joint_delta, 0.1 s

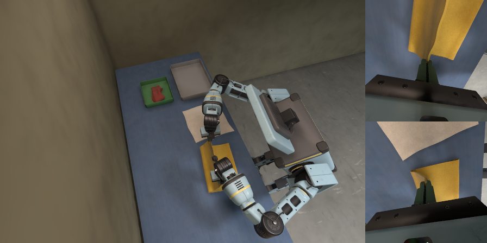R joints 136 33 -88 104 -75 97 -17, 485 -128 939, -4 1 -100, -100 2 4, 3. L joints 136 34 -89 104 104 -97 -19, 484 138 932, -4 1 -100, -100 1 4, 3. Torso joints 307. Base. Camera 714 537 2179, -6 -55 -83, -99 16 -4

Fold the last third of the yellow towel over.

R493527504599498482569497 L489529506601500516571497 B500500500
